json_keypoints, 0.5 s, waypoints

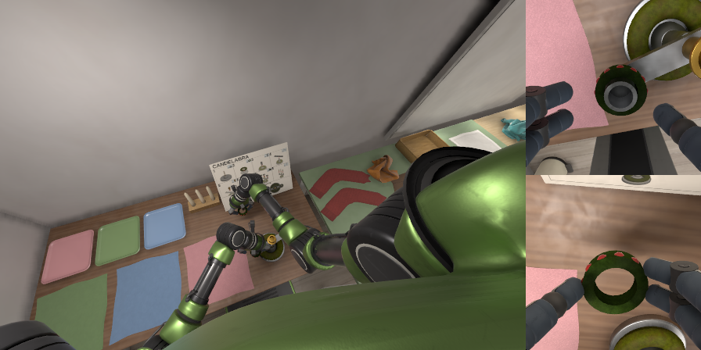R 472 -50 129, 1 -3 -100, 17 -98 3, 45, tips 0 -31 145, 12 31 147, -12 31 147. L 263 -45 187, 2 3 -100, -34 -94 -3, 61, tips 0 40 145, 12 -39 146, -12 -38 146. Base. Head -20 58. Camera 98 -24 1039, 50 -18 -85, -34 -94 0
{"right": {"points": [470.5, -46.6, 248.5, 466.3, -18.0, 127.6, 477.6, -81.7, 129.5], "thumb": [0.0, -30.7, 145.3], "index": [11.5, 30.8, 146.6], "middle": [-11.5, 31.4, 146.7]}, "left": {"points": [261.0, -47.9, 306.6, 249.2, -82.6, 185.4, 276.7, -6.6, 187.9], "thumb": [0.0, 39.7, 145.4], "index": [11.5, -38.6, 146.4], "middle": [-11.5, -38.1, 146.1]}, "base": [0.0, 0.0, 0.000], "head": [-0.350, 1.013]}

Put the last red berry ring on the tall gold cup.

{"right": {"points": [380.5, -99.9, 339.4, 386.6, -80.1, 218.6, 372.4, -127.7, 220.3], "thumb": [0.0, -19.9, 143.2], "index": [11.5, 21.2, 144.7], "middle": [-11.5, 21.7, 144.8]}, "left": {"points": [324.4, 91.4, 346.5, 322.6, 51.1, 226.5, 326.0, 132.0, 226.6], "thumb": [0.0, 39.9, 145.4], "index": [11.5, -38.9, 146.5], "middle": [-11.5, -38.5, 146.2]}, "base": [-0.2, 0.1, 0.000], "head": [-0.352, 1.013]}
